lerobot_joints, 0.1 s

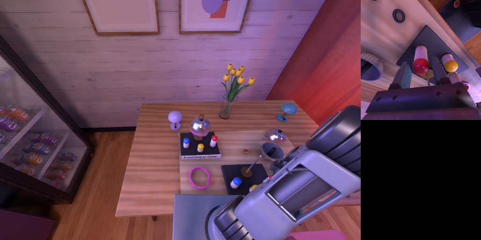R joints 54 21 130 0 29 -108, 261 -275 126, 0 0 -100, -81 59 0, 48. Torso joints 498. Base. Camera 20 168 776, 68 1 -73, 2 -100 0
{"j1.pos": 53.9, "j2.pos": 21.1, "j3.pos": 129.9, "j4.pos": 0.1, "j5.pos": 29.1, "j6.pos": -107.9, "grip.pos": 51, "t1.pos": 498.3, "forward.pos": 0.0, "left.pos": 0.0, "turn_left.pos": 0.0}

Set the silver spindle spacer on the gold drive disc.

{"j1.pos": 53.9, "j2.pos": 19.9, "j3.pos": 129.9, "j4.pos": 0.1, "j5.pos": 30.3, "j6.pos": -107.9, "grip.pos": 51, "t1.pos": 498.3, "forward.pos": 0.1, "left.pos": 0.0, "turn_left.pos": 0.0}
